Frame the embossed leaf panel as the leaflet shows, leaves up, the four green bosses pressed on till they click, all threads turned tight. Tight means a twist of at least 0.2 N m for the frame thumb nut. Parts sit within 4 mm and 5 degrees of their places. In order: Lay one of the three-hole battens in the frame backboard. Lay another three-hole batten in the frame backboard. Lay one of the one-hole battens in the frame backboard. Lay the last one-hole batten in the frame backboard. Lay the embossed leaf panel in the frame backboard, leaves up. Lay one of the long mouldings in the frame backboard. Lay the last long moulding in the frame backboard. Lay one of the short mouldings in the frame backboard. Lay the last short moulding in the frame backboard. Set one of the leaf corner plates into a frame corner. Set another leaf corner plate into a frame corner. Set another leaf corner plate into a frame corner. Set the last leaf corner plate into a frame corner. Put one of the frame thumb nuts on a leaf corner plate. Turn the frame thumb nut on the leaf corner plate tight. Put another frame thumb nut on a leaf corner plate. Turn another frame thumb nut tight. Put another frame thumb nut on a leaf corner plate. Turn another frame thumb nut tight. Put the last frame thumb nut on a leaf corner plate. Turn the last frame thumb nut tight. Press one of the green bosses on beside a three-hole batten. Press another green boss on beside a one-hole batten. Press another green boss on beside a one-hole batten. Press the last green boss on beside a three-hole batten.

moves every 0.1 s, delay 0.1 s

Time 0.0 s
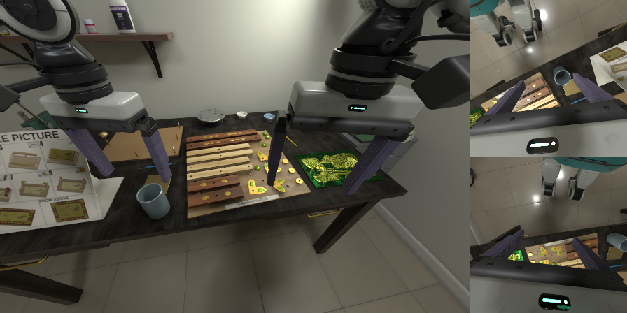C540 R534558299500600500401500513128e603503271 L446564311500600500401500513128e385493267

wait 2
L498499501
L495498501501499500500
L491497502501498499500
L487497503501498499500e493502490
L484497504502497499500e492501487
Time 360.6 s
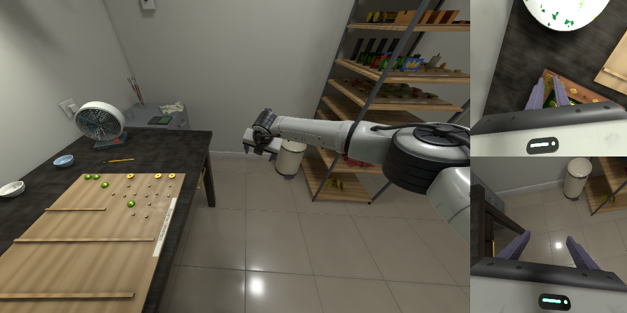C540 R526611385507585552593514466096e569537294 L295618247500600500594500535024e363541217

L500500500500551500500
L500500500500551500500
L500500500500551500500
L500500501500551500500
L500500501500551500500
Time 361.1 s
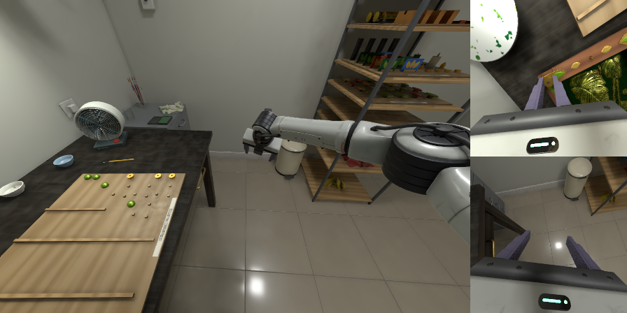C540 R526611385507585552593514466096e569537294 L295619247500600500586500450024e363541217

L499500501500551500500
L499500501500551500500
L499500501500551500500
L499500501500551500500
L499500501500551500500
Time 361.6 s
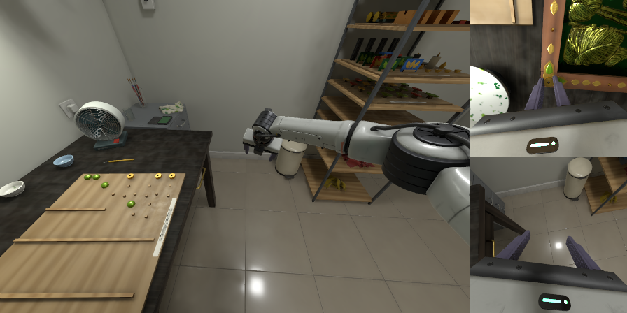C540 R526611385507585552593514466096e569537294 L295619247500600500496500400024e363542217

L499500501500551500500
L499500501500551500500
L499500502500552500500
L499500502500552500500
L499500502501551500500
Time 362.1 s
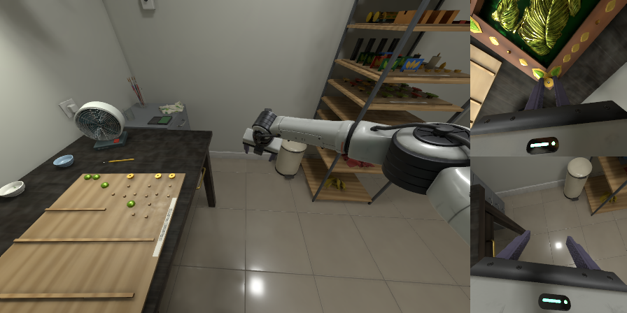C540 R526611385507585552593514466096e569537294 L295619247500600500420500440024e363542217

L500500502501551500500
L500500502500551500500
L500500502500551500500
L500500502501551500500
L500500502501551500500
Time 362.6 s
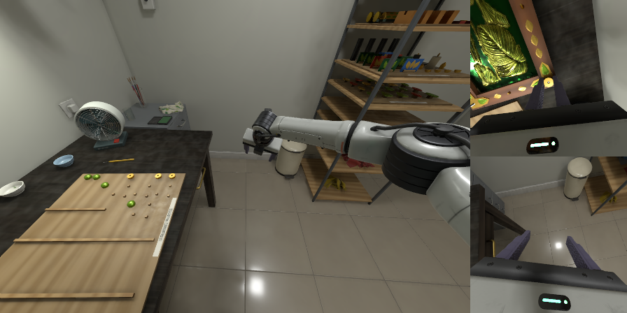C540 R526611385507585552593514466096e569537294 L295619247500600500409500542024e363542217

L500500502500552500500
L500500502500552500500
L501500502501551500500
L501500501501551500500
L501500501500539500500
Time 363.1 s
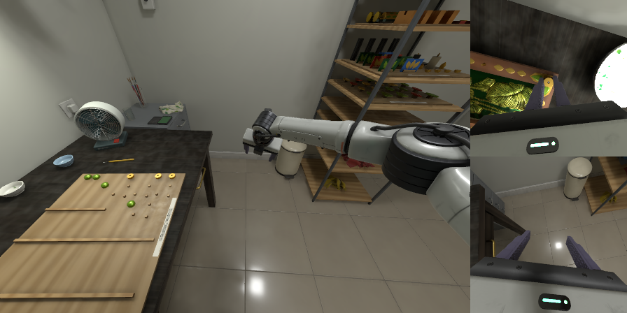C540 R526611385507585552593514466096e569537294 L295619247500600500485500599024e364542217

L501500501500518500500
hold
hold
L501500501500500499510
L501500501500500499509
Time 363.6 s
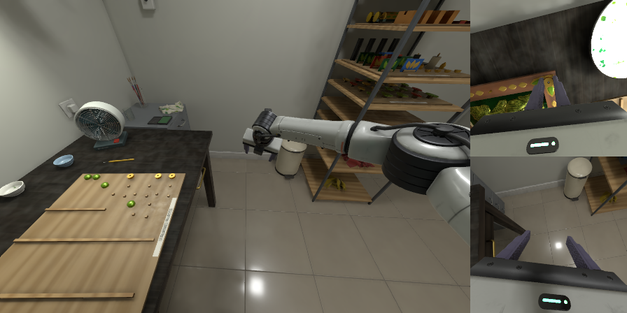C540 R526611385507585552593514466096e569537294 L295619247500600500512500599024e363542217

hold
hold
hold
hold
L500500500500496500500
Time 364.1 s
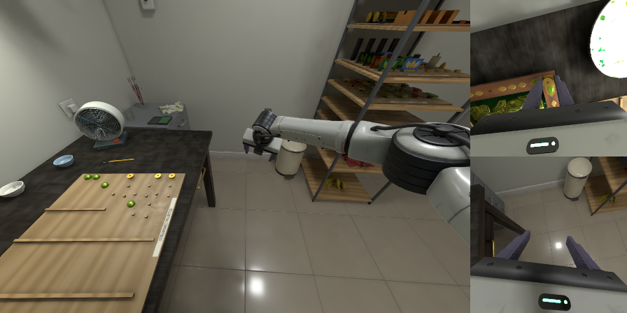C540 R526611385507585552593514466096e569537294 L295619247500600500512500599033e363542217

L500500500500478500500
L500500500500459500500
L500500499500451500500
L500500499500449500500
L500500500500449500500
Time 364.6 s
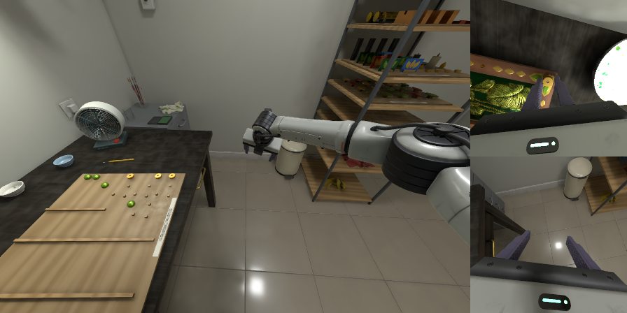C540 R526611385507585552593514466096e569537294 L295619247500600500452500588033e363542217

L500500500500449500500
L500500500500449500500
L499500500500449500500
L500500500500449500500
L500500500500449500500
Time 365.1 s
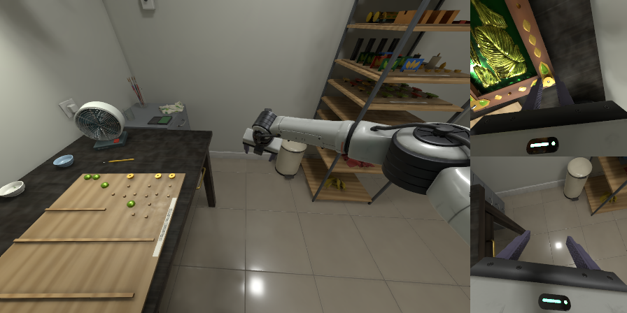C540 R526611385507585552593514466096e569537294 L295619247500600500400500508033e363542217

L500500500500449500500
L500500500500449500500
L500500500500450499500
L500500500500450499500
L501500500500449500500
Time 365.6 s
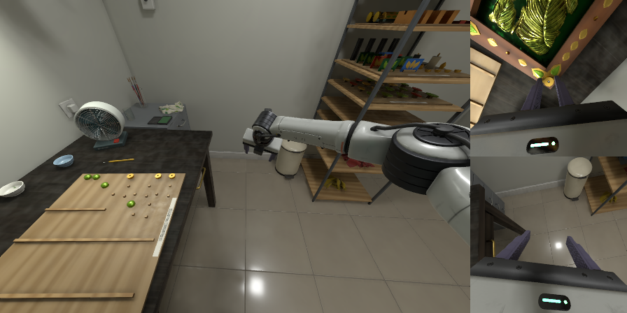C540 R526611385507585552593514466096e569537294 L295619247500600500430500428033e363542217

L500500500500449500500
L500500500500449500500
L500500500500449500500
L500500500500449500500
L500500500500449500500
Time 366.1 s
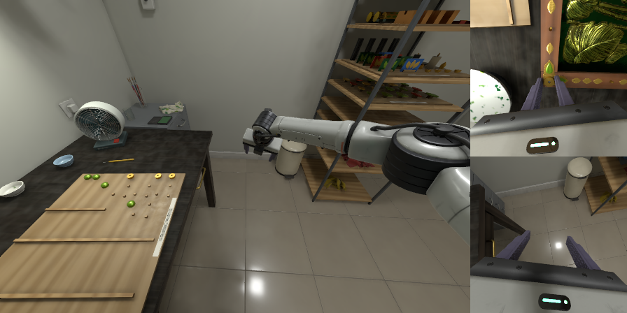C540 R526611385507585552593514466096e569537294 L295619247500600500521500402033e363541217

L500500500500450500500
L500500500500450500500
L500500500501449500500
L500500500501449500500
L500500500500449500500
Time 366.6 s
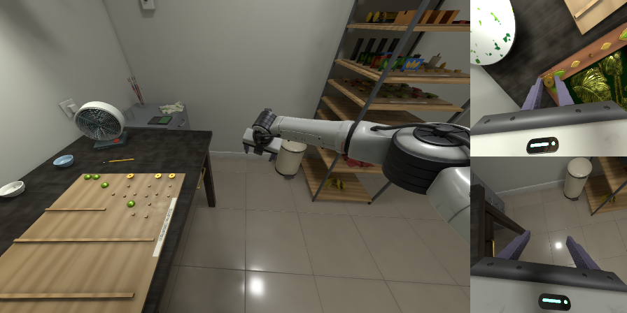C540 R526611385507585552593514466096e569537294 L295619247500600500593500463033e363541217

L500500500500449500500
L500500500500449500500
L500500500500453500468
L500500500500471500500
hold
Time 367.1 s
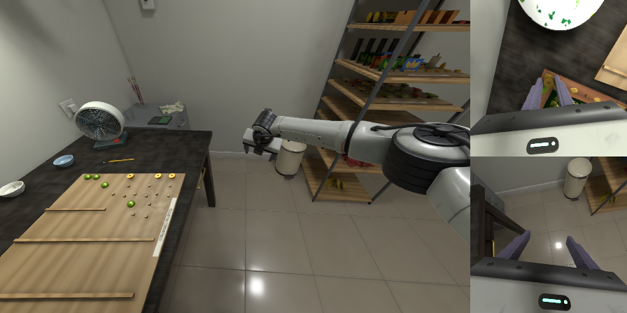C540 R526611385507585552593514466096e569537294 L295619247500600500581500559033e363540217

L500500500500499500500
hold
hold
L500500500500504500500
L500500500500523500500
L500500500500543500500
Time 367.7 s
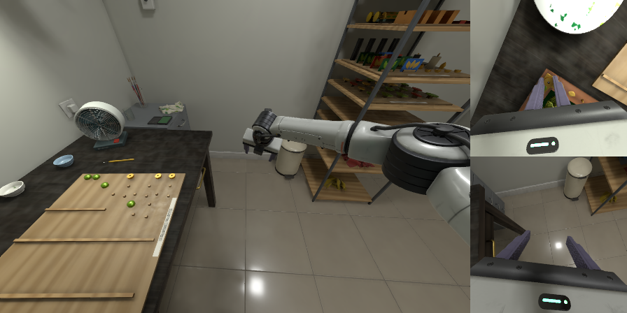C540 R526611385507585552593514466096e569537294 L295619247500600500583500556024e363541217

L500500500500552500500
L500500500500553500500
L500500500500553500500
L500500500500553500500
L500500500500553500500
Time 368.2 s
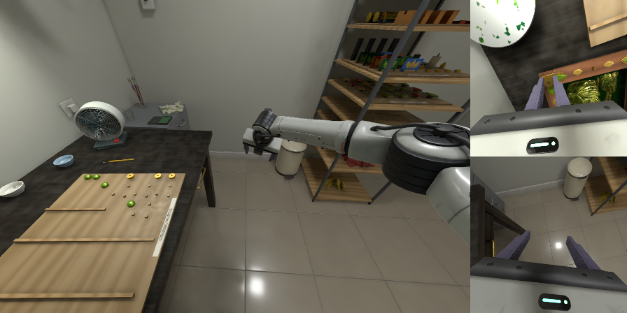C540 R526611385507585552593514466096e569537294 L295619247500600500592500462024e363541217

L499500500500554500500
L499500500500554500500
L499500501500553500500
L499500501500553500500
L499500501500554500500
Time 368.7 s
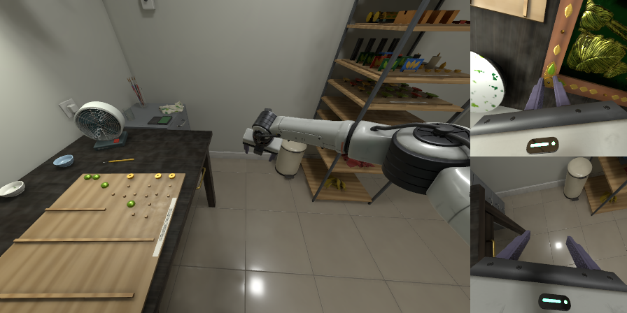C540 R526611385507585552593514466096e569537294 L295619247500600500515500401024e363542217

L499500501500554500500
L499500501500553500500
L499500501500553500500
L499500502501553500500
L499500502501553500500
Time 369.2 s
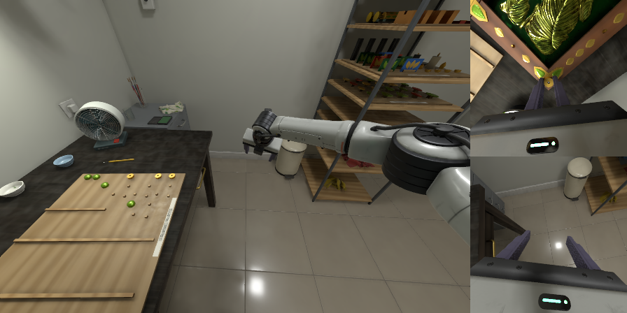C540 R526611385507585552593514466096e569537294 L295619247500600500423500436024e363542217

L499500502501554500500
L500500502501554500500
L500500502501554500500
L500500502500553500500
L500500502500549500500
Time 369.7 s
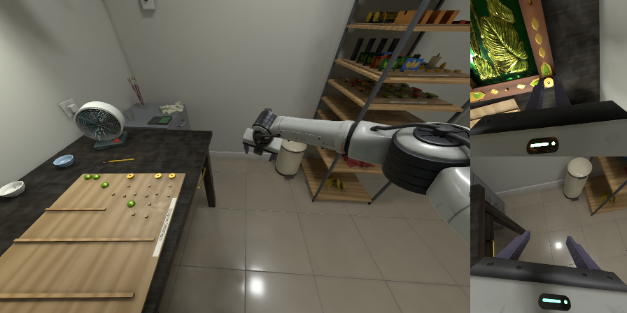C540 R526611385507585552593514466096e569537294 L295619247500600500403500524024e363542217

L500500502501531500500
L500500502501511500500
hold
hold
L500500502501516500500
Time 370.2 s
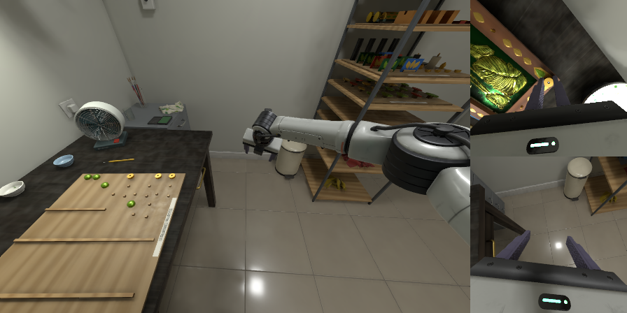C540 R526611385507585552593514466096e569537294 L295619247500600500425500566024e363542217

L500500502500530500500
L501500502500522500500
hold
hold
L501500501501517500500
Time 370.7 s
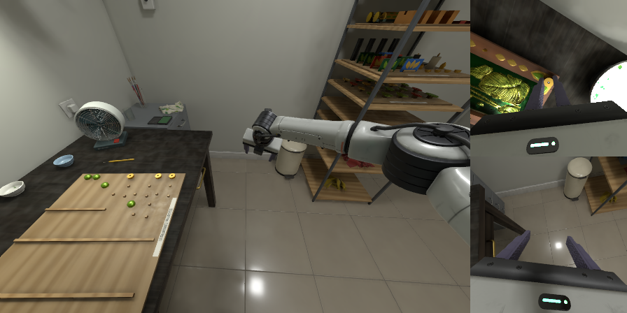C540 R526611385507585552593514466096e569537294 L295619247500600500447500585024e363542217

L501500502501531500500
L501500502500522500500
hold
hold
L501500501500516499500
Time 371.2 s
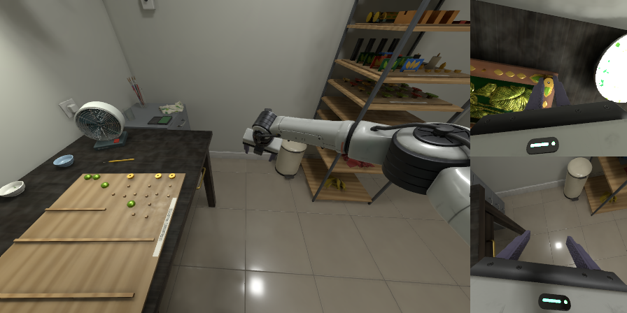C540 R526611385507585552593514466096e569537294 L295619247499600500475500597024e363542217

L501500501500530499500
L501500501501522500500
hold
hold
L501500501500500499510
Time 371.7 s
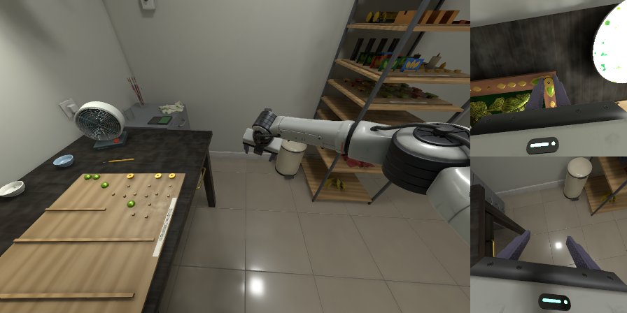C540 R526611385507585552593514466096e569537294 L295619247499600500505500600024e364542217

L501500501500500499509
hold
hold
hold
hold
